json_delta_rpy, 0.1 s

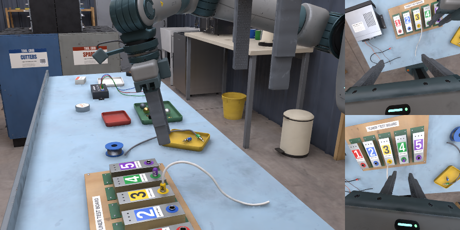R 639 39 143, -22 3 -97, -18 -98 0, 40. L 524 231 316, 0 0 -100, 0 -100 0, 128. Camera 739 696 417, -17 -93 -33, -98 18 0

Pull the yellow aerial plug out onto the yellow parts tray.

{"right": {"position": {"x": 5.1, "y": 15.2, "z": -6.4}, "rotation": {"roll": 0.0, "pitch": -0.2, "yaw": 0.7}}}
